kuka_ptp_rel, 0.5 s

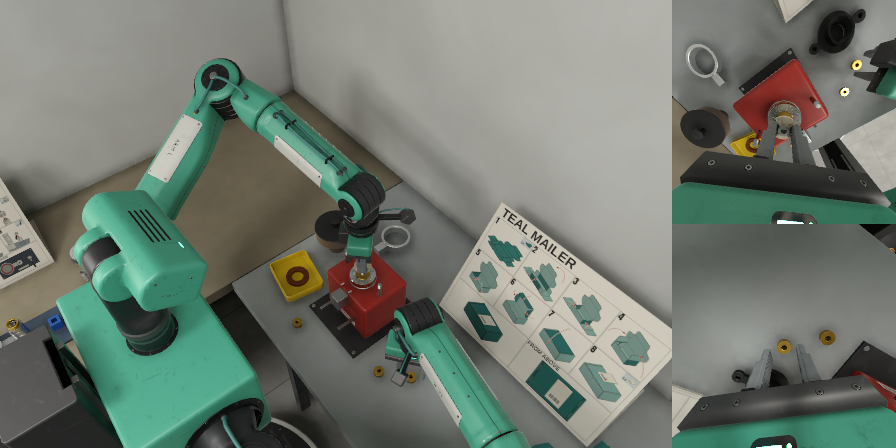R joints 85 48 -92 125 -96 87 -142, 457 -180 43, -1 0 -100, -62 78 1, 35. L joints 119 21 -107 109 114 -76 36, 488 24 190, 1 0 -100, -70 -71 -1, 22. Torso joints 589. Base. Camera 62 -536 1142, 36 55 -76, 80 -59 -5

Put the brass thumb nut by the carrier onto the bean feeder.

R: PTP_REL {A1 -1.21, A2 -0.79, A3 -2.95, A4 -0.97, A5 -3.00, A6 -2.35, A7 -0.26}
L: PTP_REL {A1 -0.85, A2 0.17, A3 -0.30, A4 0.62, A5 -1.13, A6 0.99, A7 0.05}
L: GRIP(17.0)
